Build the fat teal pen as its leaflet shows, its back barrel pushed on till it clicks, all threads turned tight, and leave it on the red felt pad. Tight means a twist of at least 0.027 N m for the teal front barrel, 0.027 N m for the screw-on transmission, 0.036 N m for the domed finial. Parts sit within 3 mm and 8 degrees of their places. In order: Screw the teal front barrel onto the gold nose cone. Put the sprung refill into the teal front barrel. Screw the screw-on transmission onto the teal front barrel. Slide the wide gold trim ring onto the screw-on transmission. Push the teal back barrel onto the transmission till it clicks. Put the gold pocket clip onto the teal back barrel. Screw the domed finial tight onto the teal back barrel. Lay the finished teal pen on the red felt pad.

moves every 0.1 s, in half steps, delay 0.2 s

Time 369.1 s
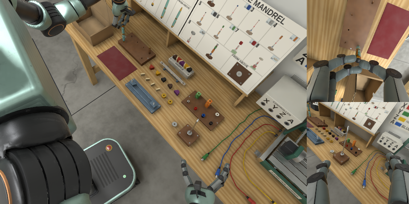C564 R554684279534536587590462480126t500425646i512574647m488574647e485615188 L471697457497600503430500428000t500511631i512489632m488502627e411643404

L502500502498582502500t500485491i500519487m500505497
L502500500500552502500t500485490i500520486
hold
hold
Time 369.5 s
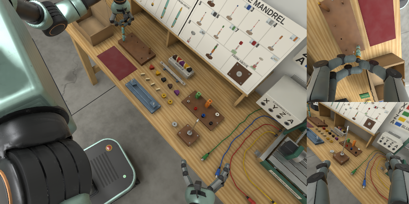C564 R554684279534536587590462480126t500425646i512574647m488574647e485615188 L471697457497600503403498474000t500511631i512489632m488503627e412643404

Lt500489493i500517489m500501499
L498494500t500492496i500514491m500499501
L498490500t500493496m500498500
L498490500m500499500
hold
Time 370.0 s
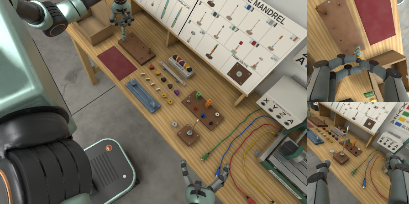C564 R554684279534536587590462480126t500425646i512574647m488574647e485615188 L471697457497600504403498475000t500511632i512489632m488502628e412643404

hold
hold
L496496500500464498500
L494496498500426496500
L492498497502410496500t500492495i500514491
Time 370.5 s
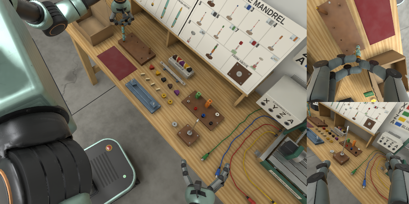C564 R554684279534536587590462480126t500425646i512574647m488574647e485615188 L471696457497600503406499466000t500511632i512489632m488501628e412643404

L492498497502410498500t500490494i500515490m500502499
L494498496502410496500t500489493i500516489m500503498
L496498496502408496500t500487492i500517489m500504498
L496498494502410496500t500486490i500519487m500504497
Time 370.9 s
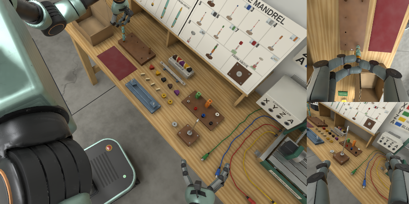C564 R554684279534536587590462480126t500425646i512574647m488574647e485615188 L470696457497600503440501420000t500511632i512489632m488502627e410643404

L498500494502416498500t500485490m500505497
L496506496502446498500
L498512500500486500500
L498508504500542500500t500486491m500503498
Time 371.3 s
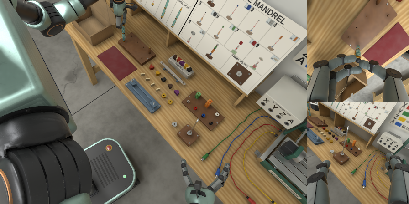C564 R554684279534536587590462480126t500425646i512574647m488574647e485615188 L470696456497600503497503400000t500511631i512489632m488503627e410644404

L500504504498586502500t500488493i500517489m500501499
L498504506498610504500t500487492i500518488m500503498
L500502506498614504500t500485490i500519487m500504497
L502502504498616504500i500520487
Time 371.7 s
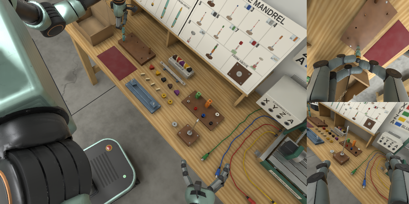C564 R554684279534536587590462480126t500425646i512574647m488574647e485615188 L470697456498600503461502408000t500511631i512489632m488502627e411643404

L502502502498614504500
L504502502496616504500
L504502500498608504500
L502502500498570502500
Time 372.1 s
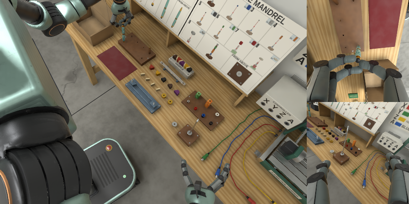C564 R554684279534536587590462480126t500425646i512574647m488574647e485615188 L471697457498600503406499466000t500511631i512489632m488503627e412643404

hold
hold
hold
hold
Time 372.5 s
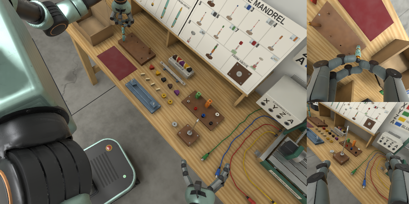C564 R554684279534536587590462480126t500425646i512574647m488574647e485615188 L472697457498600503400498506000t500511631i512489632m488503627e413643404

L496496498
L496490498
L498488498t500486490i500519487m500503497
Lt500485490m500504497
Lt500489492i500517489m500501498
